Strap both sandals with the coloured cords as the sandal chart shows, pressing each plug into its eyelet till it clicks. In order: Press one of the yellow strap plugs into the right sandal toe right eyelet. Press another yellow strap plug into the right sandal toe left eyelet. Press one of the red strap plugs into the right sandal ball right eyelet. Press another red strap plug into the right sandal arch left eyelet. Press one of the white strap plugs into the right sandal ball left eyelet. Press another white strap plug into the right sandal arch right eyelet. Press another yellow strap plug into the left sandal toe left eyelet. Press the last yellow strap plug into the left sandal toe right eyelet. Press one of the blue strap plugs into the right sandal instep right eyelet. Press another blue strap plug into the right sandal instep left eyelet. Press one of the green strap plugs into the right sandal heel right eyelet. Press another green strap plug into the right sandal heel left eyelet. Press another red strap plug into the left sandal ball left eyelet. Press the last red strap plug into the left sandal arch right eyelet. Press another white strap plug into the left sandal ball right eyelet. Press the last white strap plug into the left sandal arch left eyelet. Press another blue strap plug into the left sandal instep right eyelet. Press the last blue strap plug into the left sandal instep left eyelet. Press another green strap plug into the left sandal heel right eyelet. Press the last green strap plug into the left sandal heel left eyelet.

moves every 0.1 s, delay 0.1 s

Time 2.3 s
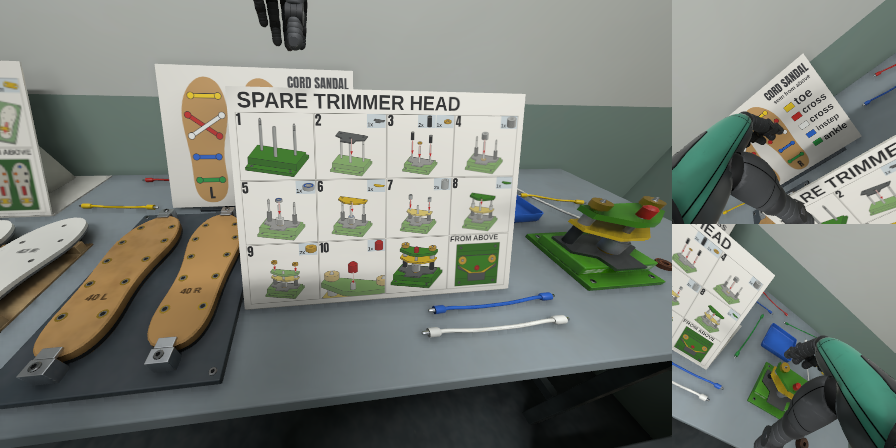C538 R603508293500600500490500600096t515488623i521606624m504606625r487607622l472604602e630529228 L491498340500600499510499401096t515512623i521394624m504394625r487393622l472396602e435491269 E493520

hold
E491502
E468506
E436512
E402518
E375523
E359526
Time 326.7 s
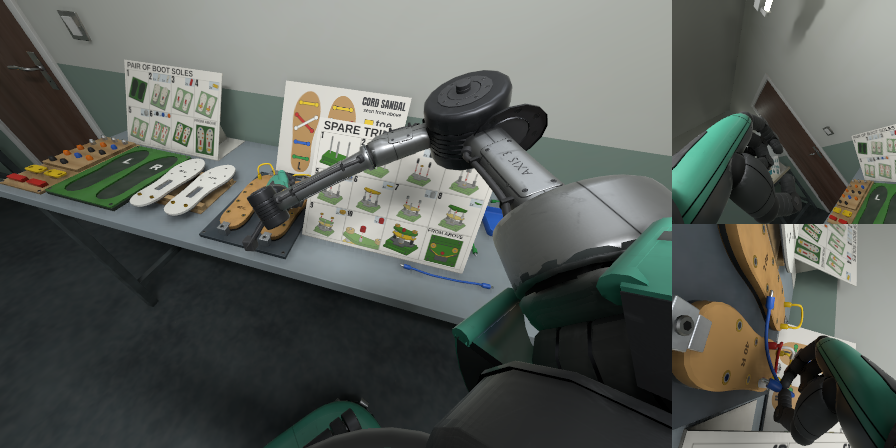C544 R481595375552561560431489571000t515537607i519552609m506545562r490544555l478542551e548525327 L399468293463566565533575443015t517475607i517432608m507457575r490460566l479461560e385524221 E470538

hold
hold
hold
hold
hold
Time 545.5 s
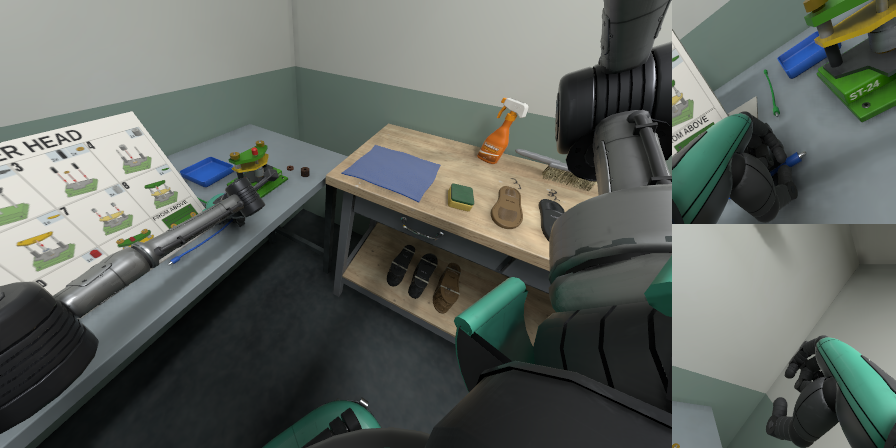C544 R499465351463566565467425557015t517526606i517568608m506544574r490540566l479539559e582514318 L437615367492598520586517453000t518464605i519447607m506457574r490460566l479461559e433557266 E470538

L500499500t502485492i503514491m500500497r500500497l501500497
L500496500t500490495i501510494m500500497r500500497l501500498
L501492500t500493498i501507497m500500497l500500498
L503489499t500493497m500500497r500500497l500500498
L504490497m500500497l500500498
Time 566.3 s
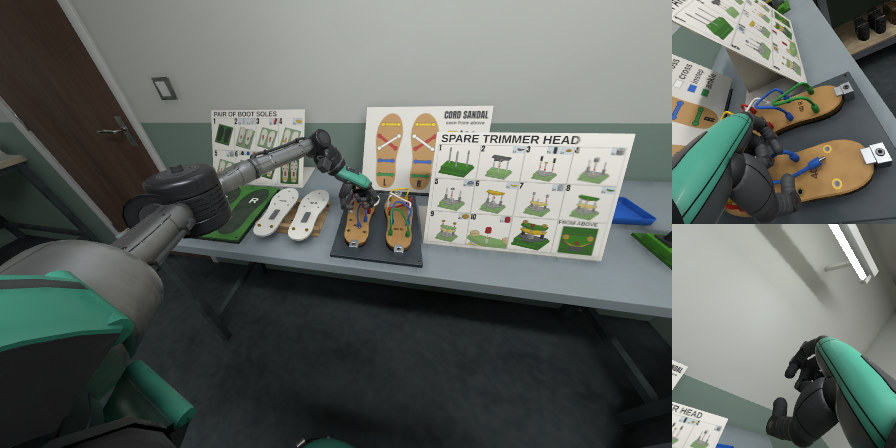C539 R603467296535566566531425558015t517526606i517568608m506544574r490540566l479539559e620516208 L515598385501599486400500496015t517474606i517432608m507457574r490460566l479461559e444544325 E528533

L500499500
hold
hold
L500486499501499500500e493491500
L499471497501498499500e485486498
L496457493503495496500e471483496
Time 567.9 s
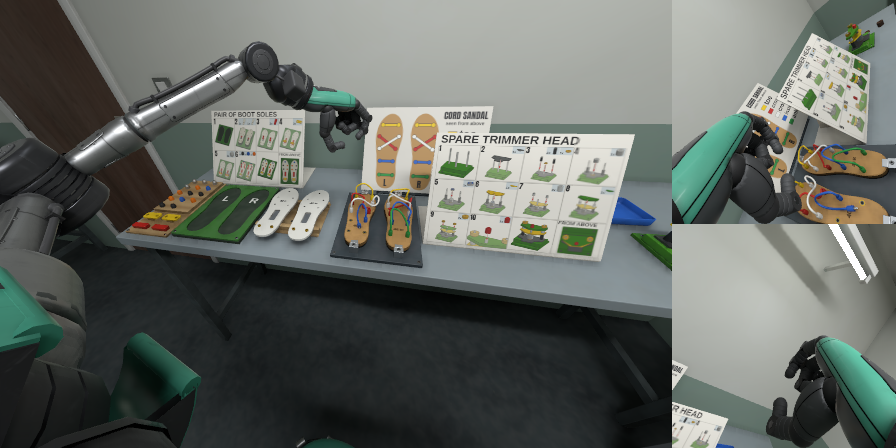C539 R603467296535566567530425559015t517526606i517568608m506544574r490540566l479539559e620517208 L509541371527595516414531461015t517474606i517432608m507457574r490460566l479461559e409530312 E528533

L494447483507488492500
L494448483507487492500
L494447484507487492500
L494447483507487492500
L494447483507488491500
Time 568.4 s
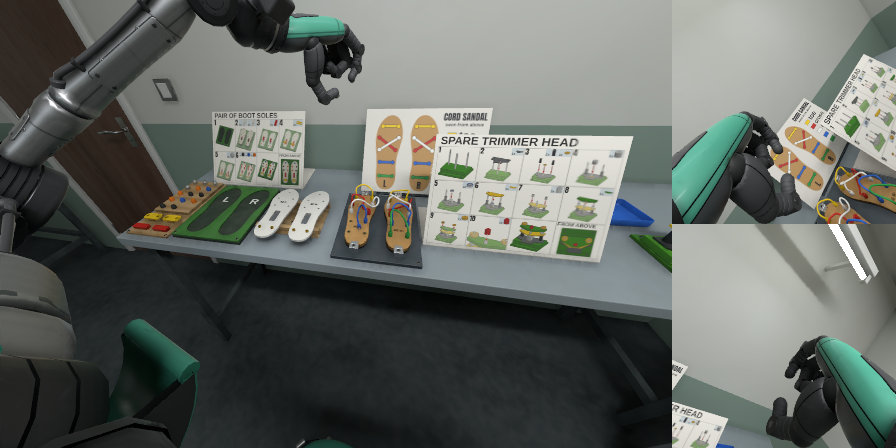C539 R603468296535566566530425558015t517526606i517568608m506544574r490540566l479539559e620517207 L506514363535587535430549448015t517474606i517432608m507457574r490460566l479461559e403526306 E528533

L494448483507488491500e502487498
L494448483507487492500e505484500
L495448483507487492500e509482502
L495448483507488492500e510482503
L495451484507488492500e510481502
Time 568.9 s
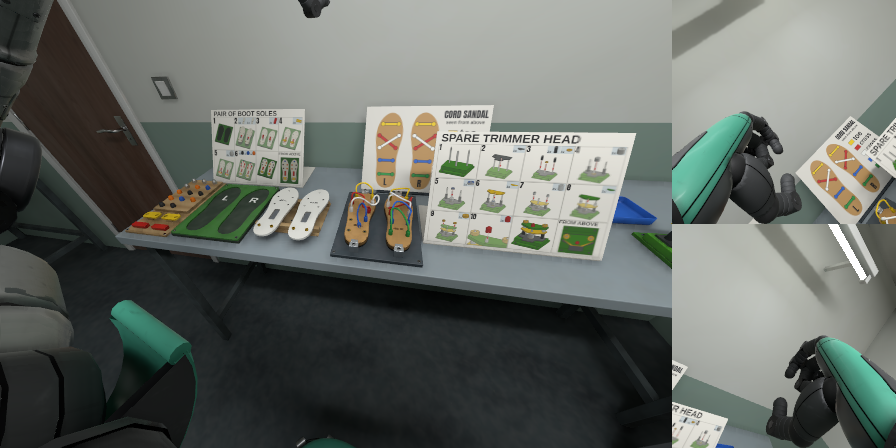C539 R603466295535566566531425559015t517526606i517568608m506544574r490540566l479539559e620516208 L503486355538576553452565441015t517474606i517432608m507457574r490460566l479461559e405518306 E528533

L495455485507489493500
L496465488505491495500
L498475492504494496500
L499486496
L499495499501499499500
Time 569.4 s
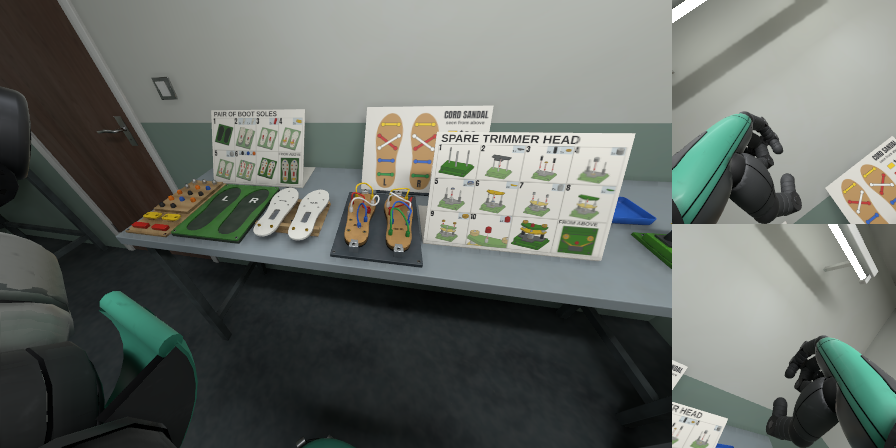C539 R603467295535566567531425558015t517526606i517568608m506544574r490540566l479539559e620516208 L501466350536566566469575442015t517474606i517432608m507457574r490460566l479461559e411509307 E528533

hold
L500500500
hold
B504501505
B512502513
B520503523
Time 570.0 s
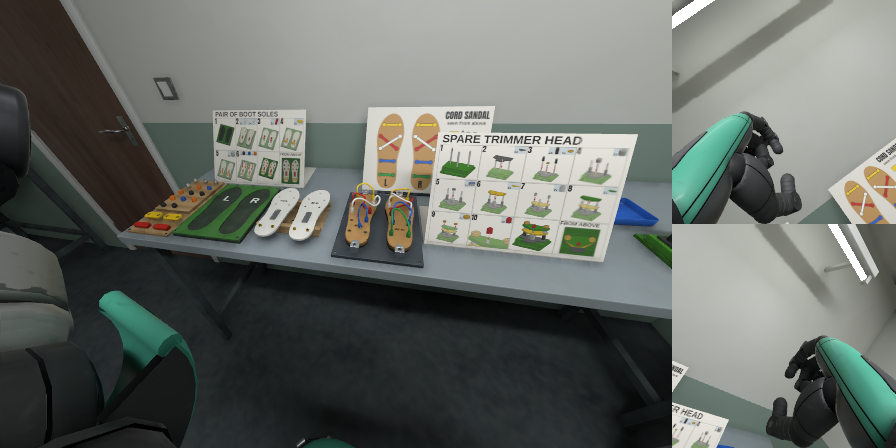C539 R603466295535566567530425558015t517526606i517568608m506544574r490540566l479539559e620516207 L501466350536566566469575442015t517474606i517432608m507457574r490460566l479461559e411509308 E528533

B527504531
B533505538
B537506542
B537507544
B537507543
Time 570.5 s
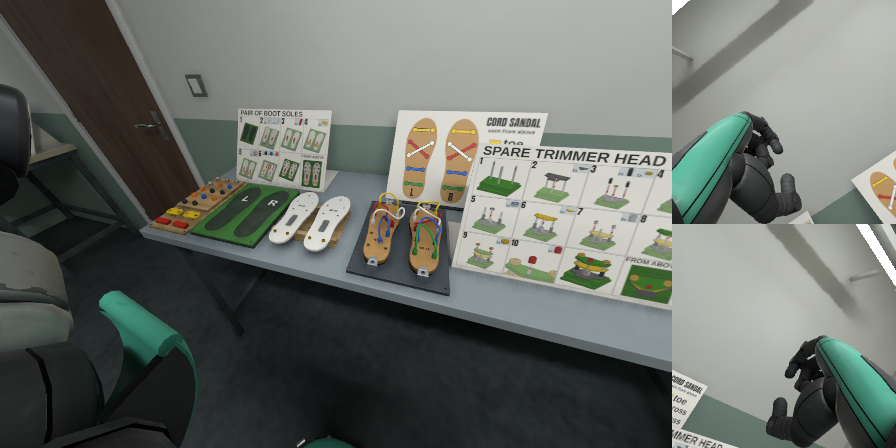C539 R603467296535566566531425559015t517526606i517568608m506544574r490540566l479539559e619516204 L501466350536566566469575442015t517474606i517432608m507457574r490460566l479461559e411509306 E528533

B534506540
B530504535
B523503527
B515502518
B507501508
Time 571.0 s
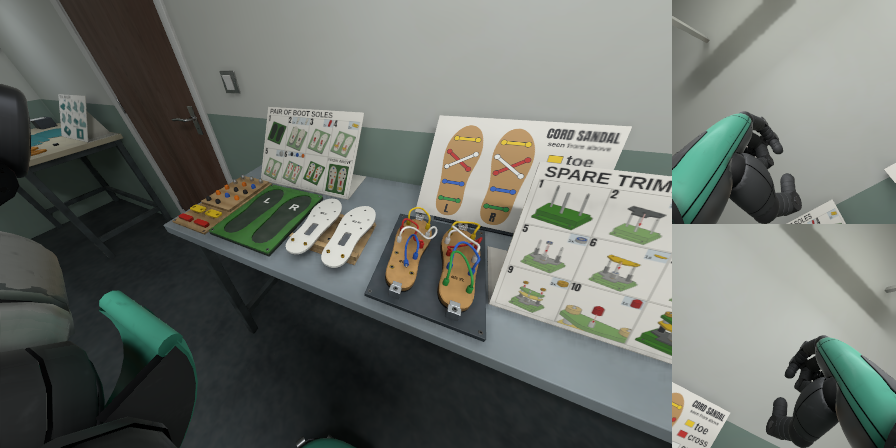C540 R603467296535566566531425559015t517526606i517568608m506544574r490540566l479539559e619516205 L501467350536566566469575442015t517474606i517432608m507457574r490460566l479461559e411509306 E528533

hold
hold
hold
hold
hold
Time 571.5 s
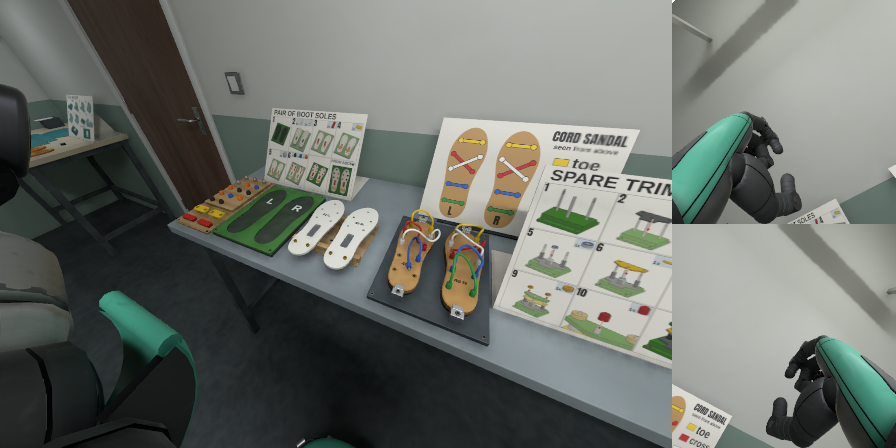C539 R603467295535566567530425558015t517526606i517568608m506544574r490540566l479539559e620516208 L501466350536566566469575442015t517474606i517432608m507457574r490460566l479461559e411509307 E528533

hold
hold
hold
hold
hold
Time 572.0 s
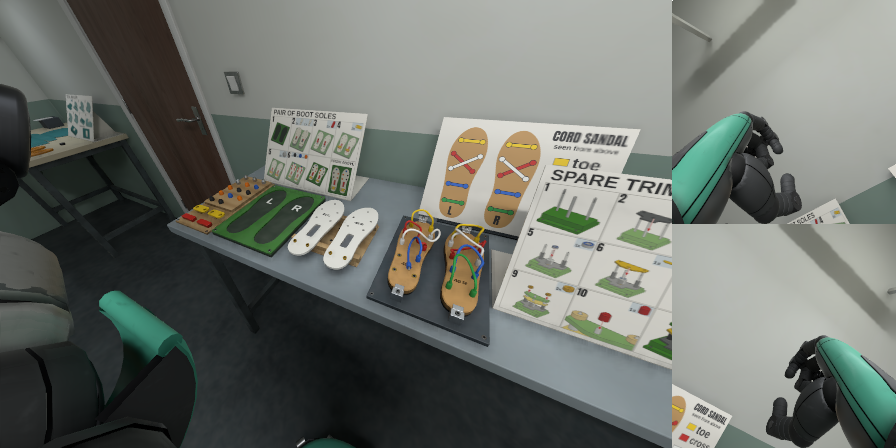C539 R603467295535566567530425558015t517526606i517568608m506544574r490540566l479539559e620516208 L501466350536566566469575442015t517474606i517432608m507457574r490460566l479461559e411509307 E528533

R495510504498496499500
R489522509495492498500
R483534513493488498500
R480540515491485498500
R478543516490484497500
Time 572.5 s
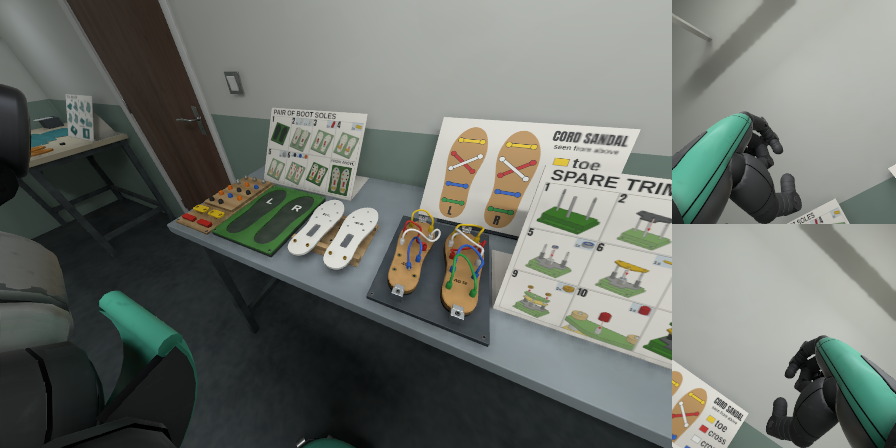C539 R598477300528570565521429567015t517526606i517568608m506544574r490540566l479539559e621520207 L501466350536566566469575442015t517474606i517432608m507457574r490460566l479461559e411509307 E528533

R478543517490484497500
R477543517491484497500e502512498
R477543517491484497500
R478543517491484497500
R478544518490484497500
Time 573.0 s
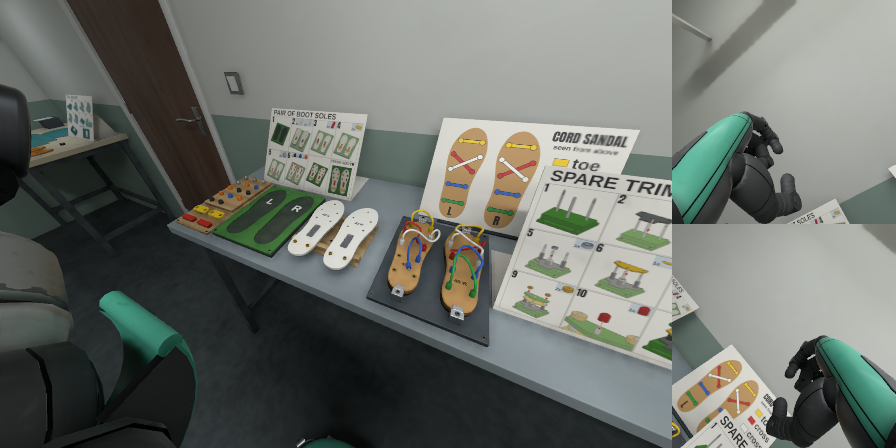C539 R586500308515580559496441581015t517526606i517568608m506544574r490540566l479539559e622527206 L501466350536566566469575442015t517474606i517432608m507457574r490460566l479461559e411509307 E528533

R477544518490484498500
R477544518490484498500
R477543518491484497500
R478543518491484497500e497510517
R478544517491484497500
